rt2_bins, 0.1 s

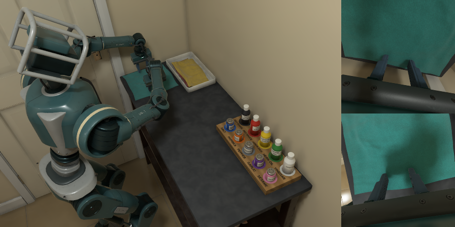R 547 158 827, 14 39 -91, 94 -34 0, 47. L 614 337 829, 5 14 -99, -94 33 0, 44. Base. Camera -214 -956 1897, 44 58 -69, 73 -68 -11

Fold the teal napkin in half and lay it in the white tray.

0 130 127 127 128 128 128 147 130 128 127 128 128 128 153 128 128 128
